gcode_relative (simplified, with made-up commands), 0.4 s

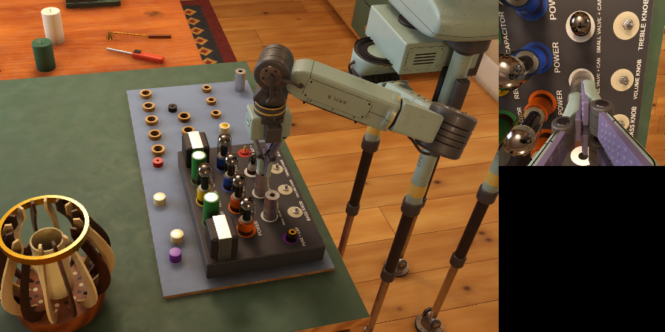R 570 219 139, 0 0 -100, -100 2 0, 0. Base. Camera 881 1125 952, -22 -73 -65, -97 24 6

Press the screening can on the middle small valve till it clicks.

G91 G1 X-0.1 Y0.1 Z-10.6 A0.0 B0.0 C0.0 S0.4
